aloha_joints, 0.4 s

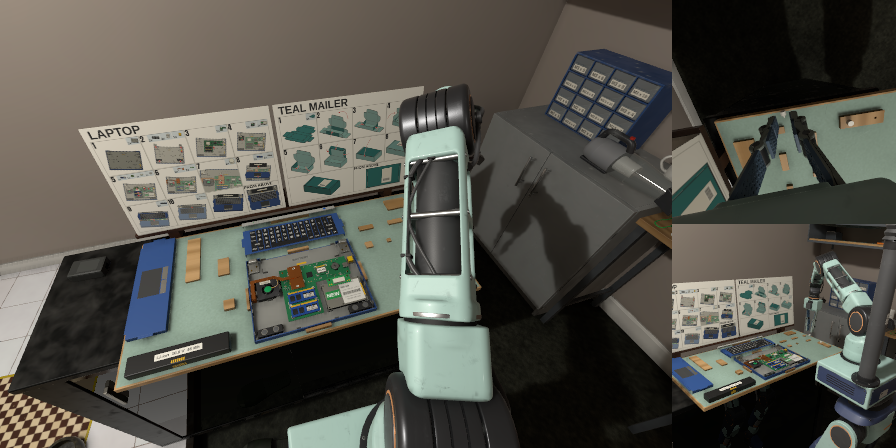R joints 16 59 -28 64 27 63 37, 579 -321 67, 0 0 -100, -99 -14 0, 22. Torso joints 408. Base. Camera -1 117 686, 67 -16 -72, -23 -97 0
[0.282, 1.033, -0.485, 1.121, 0.467, 1.095, 0.654, 0.16, 0.408, 0.000, 0.000, 0.000]

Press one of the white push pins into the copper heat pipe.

[0.290, 1.053, -0.479, 1.113, 0.473, 1.074, 0.650, 0.16, 0.408, 0.000, 0.000, 0.000]
